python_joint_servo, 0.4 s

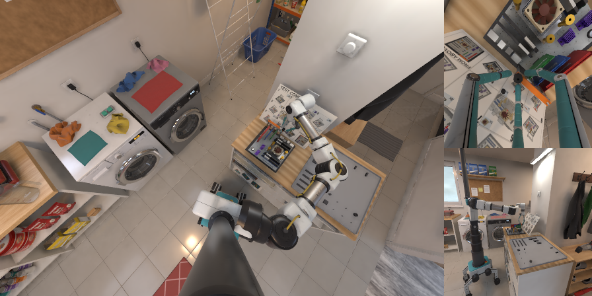R joints 78 34 -77 82 79 -95 -38, 673 -209 119, 0 0 -100, 10 100 0, 34, tips 0 -23 200, 21 11 199, -20 12 199. Torso joints 424. Base. Camera 38 13 1063, 33 14 -93, 37 -93 -1
arm.servo_j([1.365, 0.601, -1.337, 1.438, 1.370, -1.653, -0.665])
arm.gripper.move(0.034)
arm.move_thumb(0.000, -0.023, 0.200)
arm.move_index(0.021, 0.011, 0.199)
arm.move_middle(-0.020, 0.012, 0.199)
torso.move(0.424)
base.move(0.000, 0.000, 0.000)

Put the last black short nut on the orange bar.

arm.servo_j([1.390, 0.682, -1.298, 1.525, 1.407, -1.712, -0.619])
arm.move_thumb(0.000, -0.023, 0.199)
arm.move_index(0.020, 0.012, 0.199)
